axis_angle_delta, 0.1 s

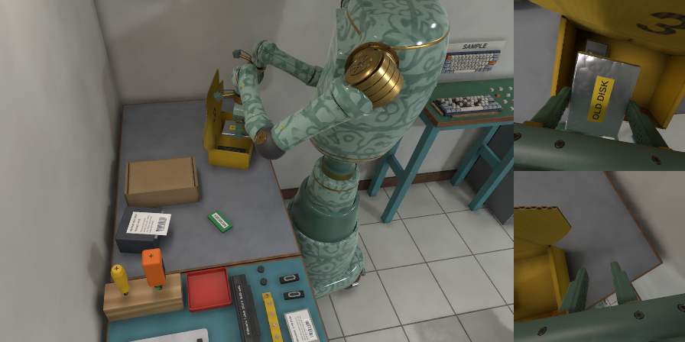R 406 -247 135, 40 -10 -91, 0 -99 11, 32. L 376 -23 130, 7 1 -100, 2 -100 -1, 78. Base. Camera 229 1007 990, 5 -69 -72, -99 -13 6

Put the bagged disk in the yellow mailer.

right position: 0.0 0.0 0.0
left position: 1.8 -4.4 -0.9; rotation: -0.33 -0.29 -0.90 1.1; gripper: 7.4
base: 0.0 0.0 0.0
